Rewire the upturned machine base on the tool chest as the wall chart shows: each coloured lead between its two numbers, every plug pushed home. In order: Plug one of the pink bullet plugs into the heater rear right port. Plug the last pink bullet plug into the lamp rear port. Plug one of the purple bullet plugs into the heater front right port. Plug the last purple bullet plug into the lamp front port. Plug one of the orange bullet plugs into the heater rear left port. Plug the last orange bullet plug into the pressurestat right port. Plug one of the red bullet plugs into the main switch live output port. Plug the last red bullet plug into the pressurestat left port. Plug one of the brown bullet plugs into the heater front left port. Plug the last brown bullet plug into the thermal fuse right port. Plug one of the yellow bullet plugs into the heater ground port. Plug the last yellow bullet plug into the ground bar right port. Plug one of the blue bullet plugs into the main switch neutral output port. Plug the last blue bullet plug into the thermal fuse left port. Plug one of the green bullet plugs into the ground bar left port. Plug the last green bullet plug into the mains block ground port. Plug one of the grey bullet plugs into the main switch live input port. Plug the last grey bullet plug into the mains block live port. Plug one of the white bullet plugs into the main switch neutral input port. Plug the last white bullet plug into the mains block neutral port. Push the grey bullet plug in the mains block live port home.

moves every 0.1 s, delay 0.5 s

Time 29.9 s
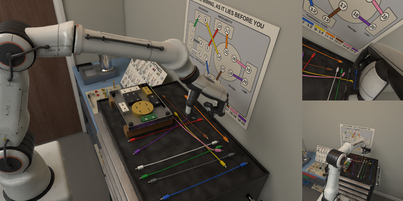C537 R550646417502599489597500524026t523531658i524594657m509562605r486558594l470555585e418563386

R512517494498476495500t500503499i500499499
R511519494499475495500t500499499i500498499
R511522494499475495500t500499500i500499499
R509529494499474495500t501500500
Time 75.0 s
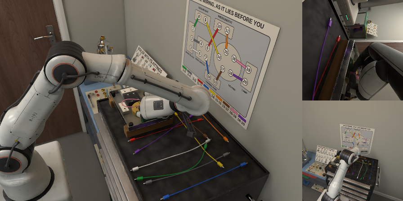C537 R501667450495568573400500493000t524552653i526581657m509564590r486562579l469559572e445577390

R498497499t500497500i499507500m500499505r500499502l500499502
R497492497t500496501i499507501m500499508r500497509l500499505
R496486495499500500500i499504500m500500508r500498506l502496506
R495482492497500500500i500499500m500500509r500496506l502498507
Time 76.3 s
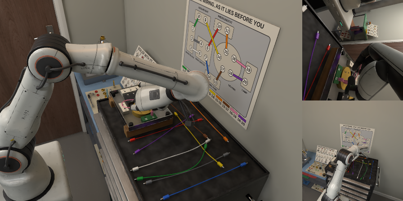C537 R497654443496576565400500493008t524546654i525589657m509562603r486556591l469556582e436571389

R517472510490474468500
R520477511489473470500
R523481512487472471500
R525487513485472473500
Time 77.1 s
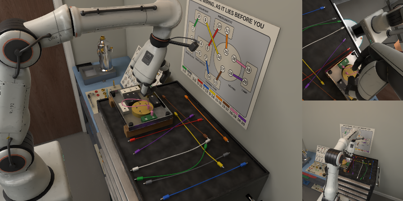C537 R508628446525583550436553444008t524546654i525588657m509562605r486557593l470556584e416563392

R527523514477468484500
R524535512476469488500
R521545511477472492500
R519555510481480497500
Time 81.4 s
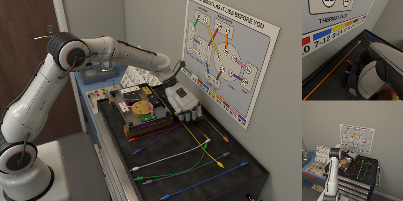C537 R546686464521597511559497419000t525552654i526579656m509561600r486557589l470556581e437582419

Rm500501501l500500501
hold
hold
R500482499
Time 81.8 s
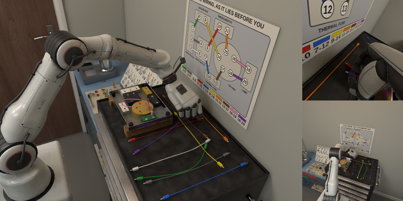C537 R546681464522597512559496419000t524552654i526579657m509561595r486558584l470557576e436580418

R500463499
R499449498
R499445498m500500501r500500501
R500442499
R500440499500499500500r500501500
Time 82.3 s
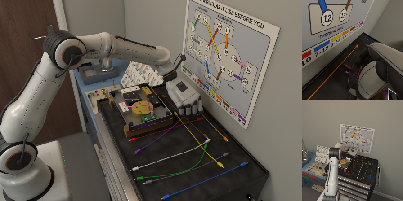C537 R546678464521597511559497419000t524552654i526579657m509563594r486559584l469558576e435579417

R500440499498497502500t501504499i501496498m500500499r500501498l501500499
R500440499496494504500m500501497r500501497l501501498
R498442496494490508500t501505498i501495497m500501496r500501497l501501497
R493445491492486510500t500505498r500501497l500501498
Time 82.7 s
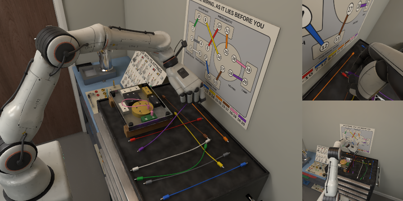C537 R546659463522597512559497419000t524552654i526579657m509563594r486559584l469558576e431575414

R483453482490483511500i501495498m500500497l500501498
R471465473487481512500r499501498
R463479467485480511500
R460491463484479511500
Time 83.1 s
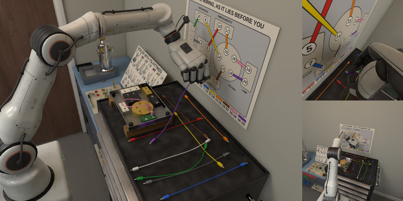C537 R545632463519598510563496422000t525552654i526579657m509563594r486560583l469558575e430574413

R459498463482478510500
R458499462480477509500
R457499463479477507500
R460500462479477505500
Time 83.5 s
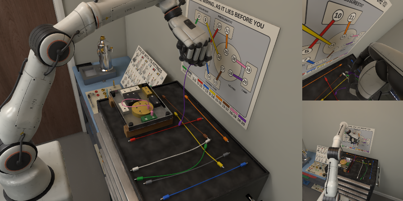C537 R537613456502600497580497440000t524552654i526579657m509563590r486560580l469559573e428572410

R475500461479477503500
R495500461480478502500
R522500470481481500500
R543500480483482499500
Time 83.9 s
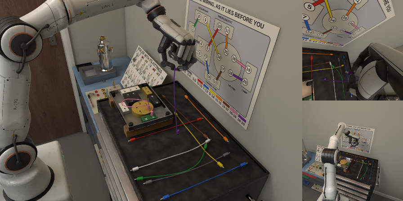C537 R519610438493595469596497471000t524552654i526579657m509563589r485561580l469560573e411562397

R552503485484483498500
R551504487487485496500
R546510489490487495500
R535516491494490496500
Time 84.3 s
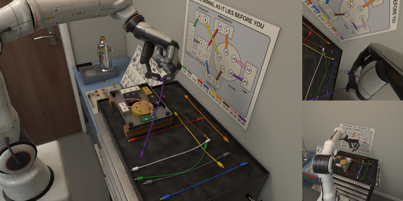C537 R510610420506580440600498508000t524552654i526579657m509563589r485561580l469560572e395558383

R521521494497494497500
R507521499
R494516505501498498500
R485510511501496499500t501504499i500496498m500501500
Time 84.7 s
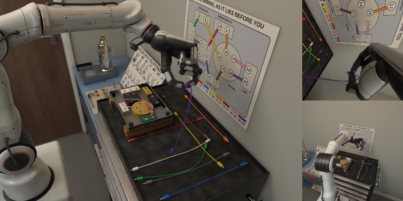C537 R531610412524563426595502533000t524552654i526579657m509563589r485561580l469560572e400559386

R476511518501494499500t501502499i500498498m500500502r500500501l501499501
R470515523500492500500i500498499m500499504r500499503l501498503
R465518527500490500500m500499505r500499504l501498504
R462517529501488500500t500503499r500499503
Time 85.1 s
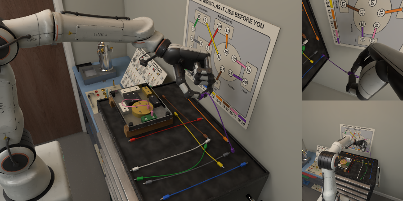C537 R542617409532557425591502541000t524552654i526579657m509563589r485561580l469560572e405559388

R459515531501486501500i501496498l501500501
R459510531500487501500t501504499r500500499l501500499
R459504531501488501500i501495498m500500498r500501498l501501498
R460501532501489502500t501505498m500501497r500501497l500501498
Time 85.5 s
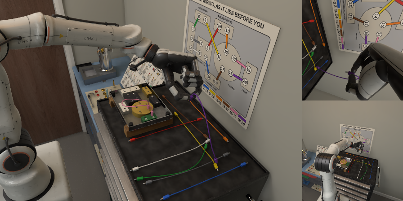C537 R533624417540557428587500549000t525552654i526579657m509563591r485560581l469559574e398558385

R460503532501491502500m500501496r500501497l500501498
R462510531501494501500l500501498
R470525524500497501500m500500498r500501498
R479539517
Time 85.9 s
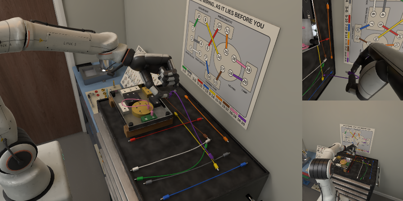C537 R518630430553556436577500563000t525552654i526579657m509563594r486559584l469558576e389558378

R488547510
R493545505
R495538503
R496530502
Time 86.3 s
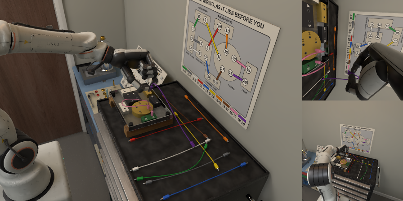C537 R499632446563556446565499576000t525552655i526579657m510564590r486560581l469559573e385558372

R498516501
hold
hold
R501500498t499503499i500497499m500500502r500500501l501499501
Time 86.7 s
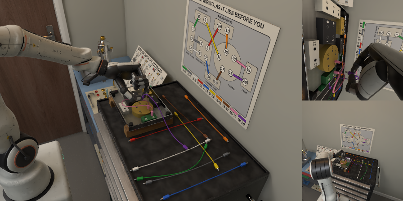C537 R493651452563556446565500576000t525552655i526579657m510564589r486561580l469559573e391558380

Rm500499504r500499503l501499503
Rm500499505r500498504l501498504
Rm499499504r500499504
R500502499499500499500t501504498i501495497
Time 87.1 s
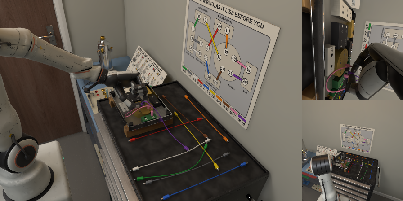C537 R491659453562557446565500576000t525552655i526579657m510564589r486561580l469559573e393558385

R500507500497500497500t501505498m500501499r499501498l500501499
R500511501496500495500t501506497i501494496m500501497r499501497l500501497
R501509501t501508497i501493497m500501496r500501496
R501507499t501509496i502492496m500501497r500501497l500501498
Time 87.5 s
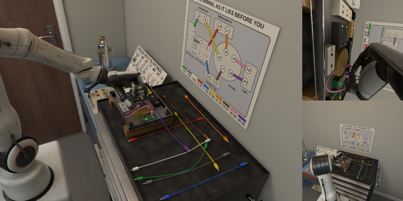C537 R491659453562557447565500576000t524552655i526579657m510563593r486560583l469558575e393558385

R501504498t501510496i502491495m500501498l500501498
R500503498i502490495
R498502499t501511495i502489494m500500499r500501499
R496501499
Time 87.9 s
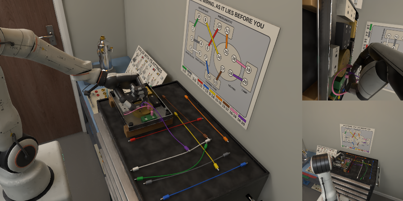C537 R491661453565553445565500576000t524552655i526578657m509563593r485560583l469558575e395558388

R495501500
R496502500
R498503499
hold
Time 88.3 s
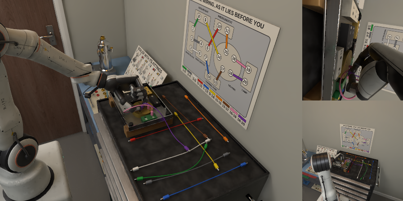C537 R491663453565552445565499576000t524553654i526578657m509564590r486561580l468559573e396559390

hold
R498503498
R497505498t503515493i503484491
R497507497t503517492i503482490l501500500
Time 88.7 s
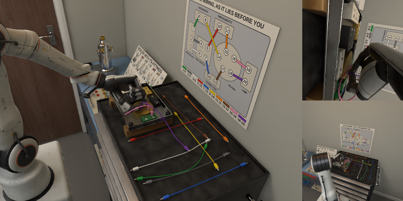C537 R490664454565552445565499576000t524553654i527579657m509564589r486561580l468559572e396559391

R497507497
R498507496t504516492
R500507496i502481489
hold
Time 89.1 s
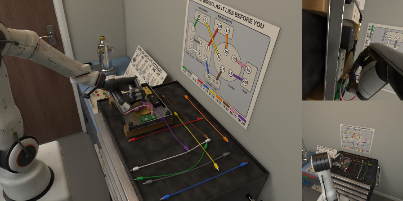C537 R490664454565552445565499576000t523553654i526579657m509564589r486561580l468559572e396559391

hold
R499504495
R499502496
hold
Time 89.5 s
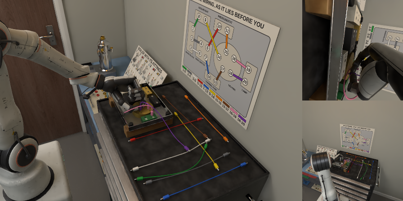C537 R489665454565552445565499576000t521555654i527579658m509564589r486561580l469559572e396559392

hold
hold
Rt505512494i503487492m500500503r500499502l501499502
Rt504502498i501497496m500497506r500495505l501498504
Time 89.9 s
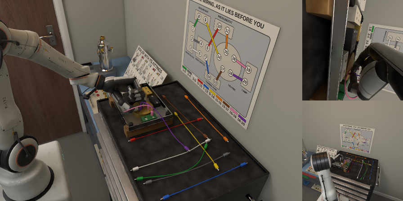C537 R489666454565552445565499576000t520554654i526579658m509564589r486561580l469559572e396559392

Rt504496501i500504499m500498512r500497512l501497510
Rt503494501i499505500m500499507r500498510l500498506
Rt502494502i499505501m500500504r500500507
Rt500497500i499503500m500500503r500500503l500500502
Rr500500502
R501498498t500501500m500500503l501500502
